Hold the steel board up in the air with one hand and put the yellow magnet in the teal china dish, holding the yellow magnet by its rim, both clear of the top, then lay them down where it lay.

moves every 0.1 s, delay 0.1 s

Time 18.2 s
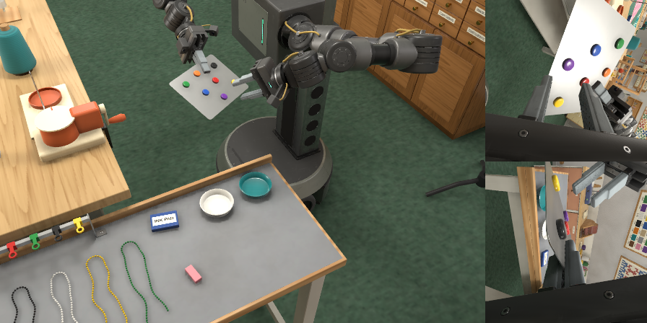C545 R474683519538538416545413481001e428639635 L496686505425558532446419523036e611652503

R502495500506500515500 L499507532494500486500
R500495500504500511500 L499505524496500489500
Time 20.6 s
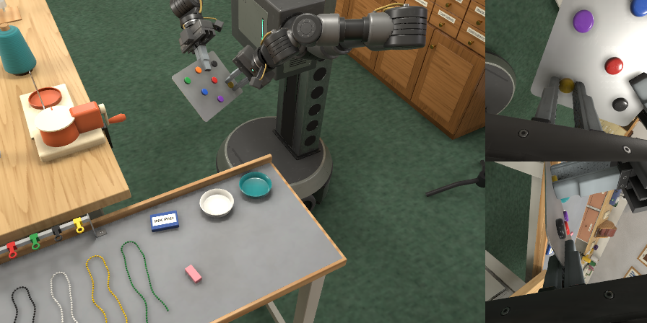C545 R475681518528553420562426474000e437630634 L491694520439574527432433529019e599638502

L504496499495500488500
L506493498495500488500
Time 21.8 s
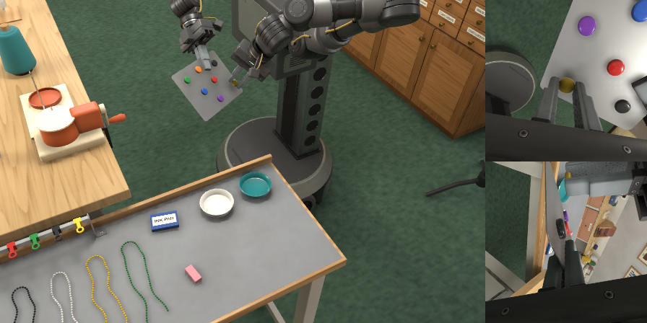C545 R475681519529552420562426474001e437630634 L494692516454586520421449534019e593625510

L509506457496500491500
L511508448495500490500e480492496
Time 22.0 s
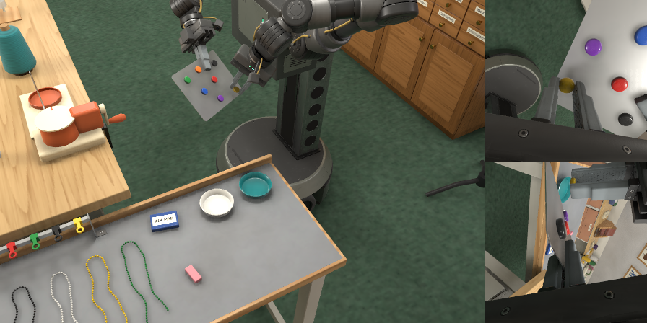C545 R475681519529552420562426474001e437630634 L496693507459589518418455535019e590623510

L512511445495500489500e475494492
R500500501498500498500 L512515445495500488500e471497487
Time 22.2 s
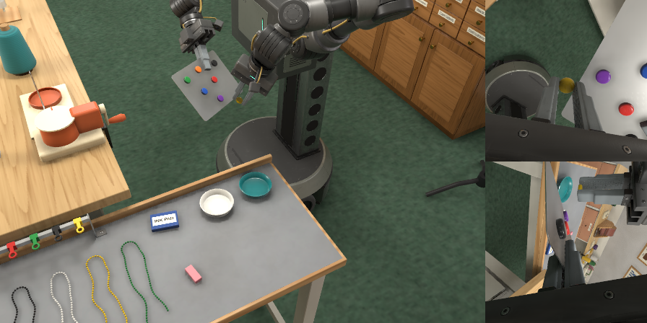C545 R475681519529552420562426474001e437630634 L499695496466593516415462536019e585622508

R499501501497500495500 L512519445494500487500e466496489
R498502502496500491500 L511522446493500487500e464499487
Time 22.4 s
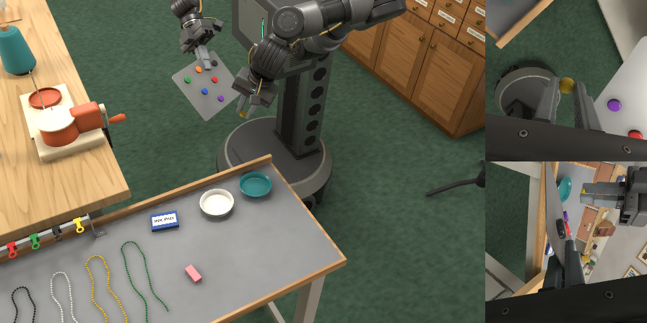C545 R475681519530550419560424475001e435632634 L501699484474596512412471538019e579622505

R497502503494500487500 L511525448493500487500e462502486
R498503504493500484500 L511527450494499488500e461504486
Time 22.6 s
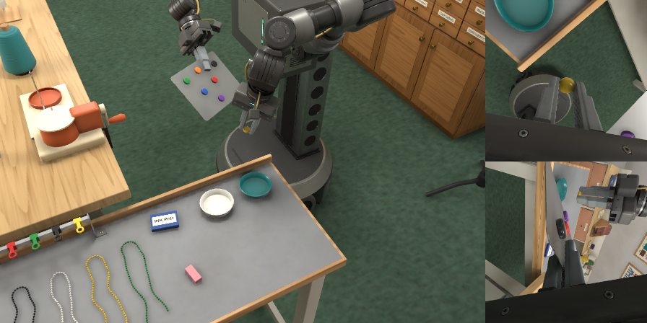C545 R474682519534544417553418478001e431636635 L504704474483598508410481539019e571622502

R497505504492500483500 L511529453494499488500e462509484
R497505504492500482500 L509531460495500490500e469515481
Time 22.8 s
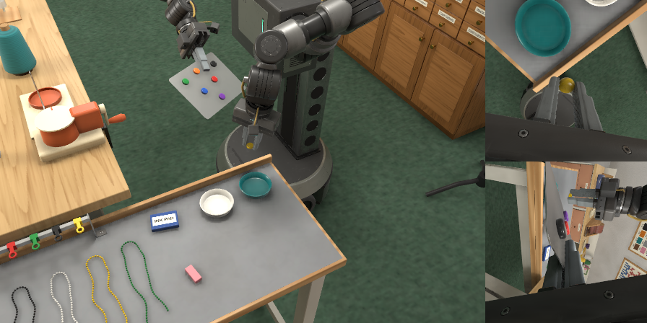C545 R474683520539536415543411482001e425643636 L506710464491599505408490539019e563624499

R497504504492500482500 L507532470496500492500e475516483
R498503505492499482500 L505526480497500494500e482512488
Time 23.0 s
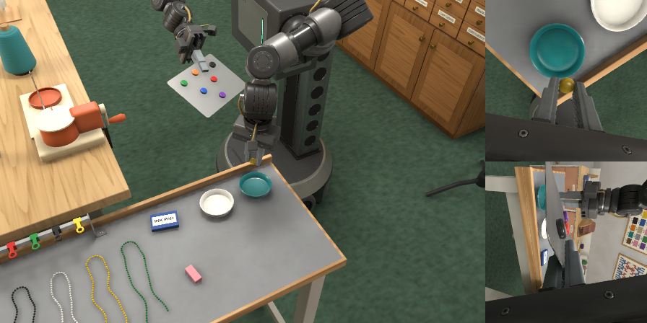C545 R473684520543526413531406487001e419651637 L507716457497600503408496539019e558627495

R498503505492499483500 L504518489e489508493
R497503505492500483500 L501509496498500499500e496504496
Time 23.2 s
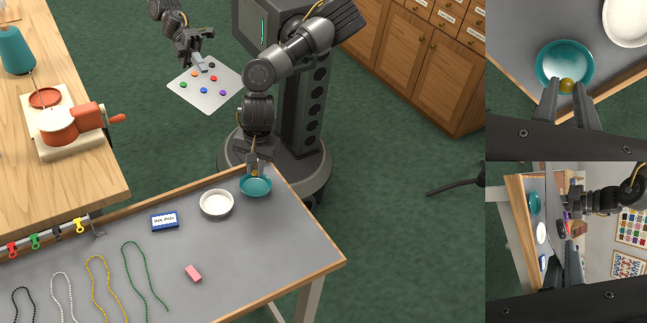C545 R472685521546516413519402492001e415659638 L508720455500600502408499539019e555629494

R497503505493500484500
R497502503494500488500
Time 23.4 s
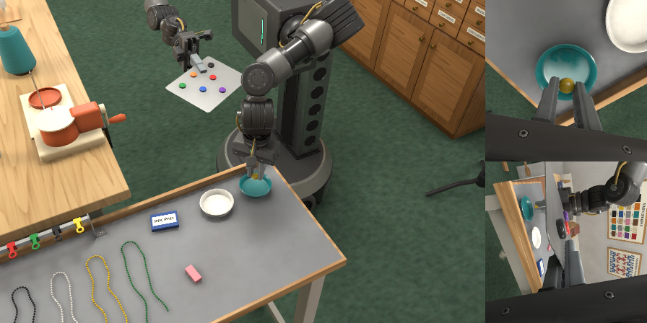C545 R472685522547506412507400497001e412668639 L508721454500600500408500539019e555629493

R498502502496500493500
R500500501498500496500
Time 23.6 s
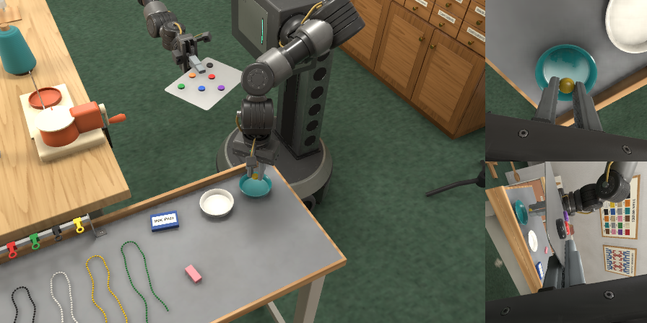C545 R471686523547501412501400499001e411672639 L508721454500600500408500539019e555629493

R501499501
hold
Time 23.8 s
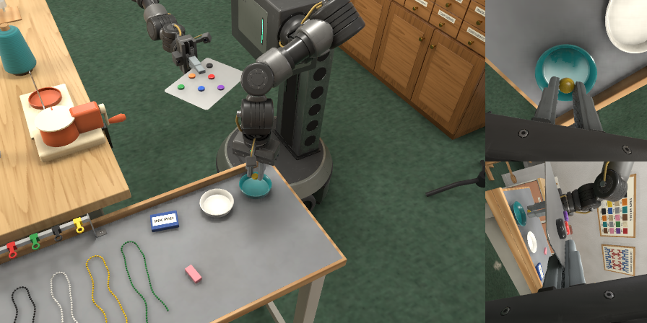C545 R471686523547500412500400500001e411673639 L508721454500600500408500539019e555629493

hold
L500503500
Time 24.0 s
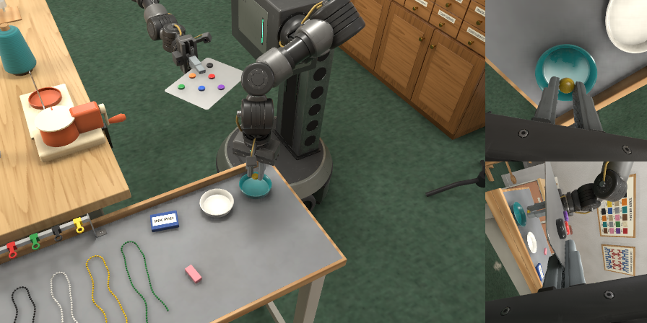C545 R471686523547500412500400500001e411673639 L508721454500600500408500539019e555629493

L500508500
L501514501
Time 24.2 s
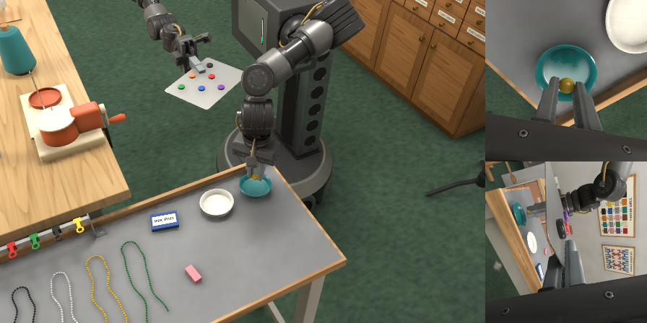C545 R471686523547500412500400500001e411673639 L508723454500600500408500539019e555630493

L502518501
L501520501
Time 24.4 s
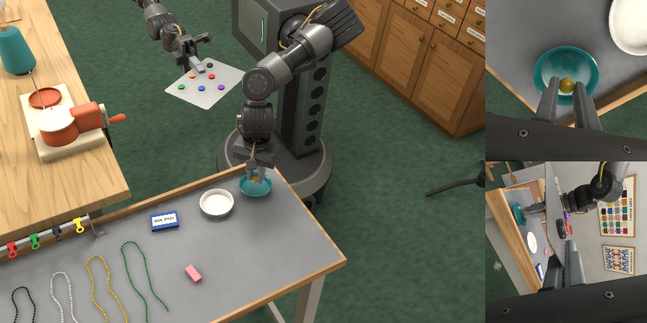C545 R471686523547500412500400500001e411673639 L509726455500600500408500539019e555632491

L501518500
L500512500
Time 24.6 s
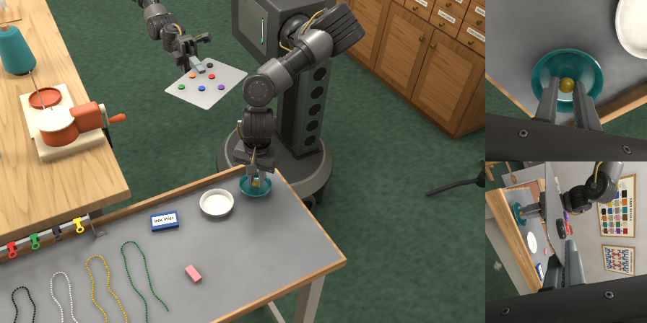C545 R471686523547501412500400499001e411673639 L509731455500600500408500539019e555634490

L501507500
R500499501 L500503501
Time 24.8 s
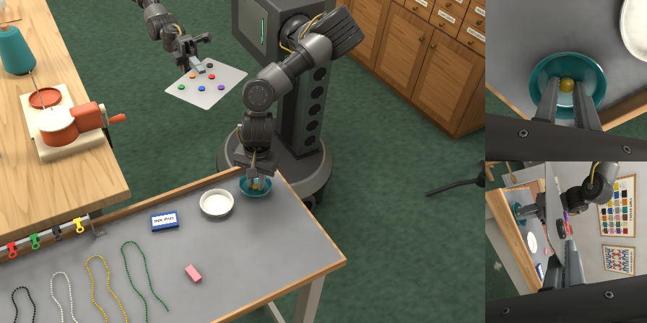C545 R471686523547501412500400499001e411673639 L509732454500600500408500539019e555635489

L500501501500500500513
hold
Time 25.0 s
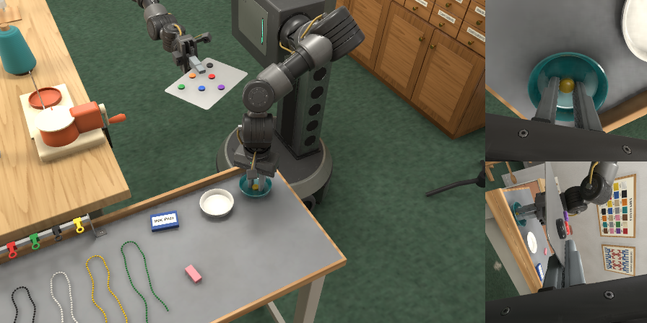C545 R471686523547500412500400500001e411673639 L509733455500600500408500539019e555635489

hold
hold
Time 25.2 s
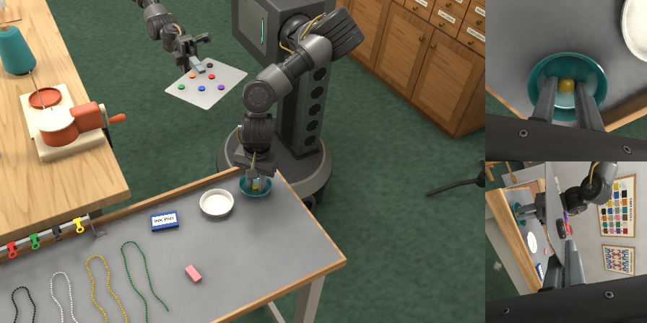C545 R471686523547500412500400499001e411673639 L509733455500600500408500539032e555635489

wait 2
L500494500
L500488501
